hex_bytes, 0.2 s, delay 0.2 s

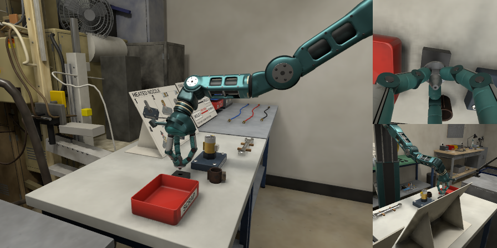R -19 299 731, 0 100 0, 70 0 72, 14, tips 0 -15 152, 15 8 152, -11 7 152. Base. Camera 369, 0 24 97, 100 0 0

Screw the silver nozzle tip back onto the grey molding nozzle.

7FD80473B800800800FFA800800800800800800800800800800800800
